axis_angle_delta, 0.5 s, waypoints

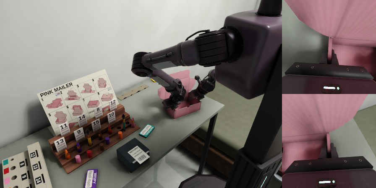R 457 -103 820, 58 -2 -81, -3 -100 0, 11. L 461 96 807, 54 -1 -84, -3 -100 0, 9. Base. Camera -391 720 1606, 74 -38 -55, -46 -89 -1

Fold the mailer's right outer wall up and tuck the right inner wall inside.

right position: 0.2 0.1 -2.1; rotation: -0.41 0.47 -0.78 0.2; gripper: 0.9
left position: 0.1 0.1 -0.2; rotation: 0.19 -0.61 -0.77 0.3; gripper: 0.8
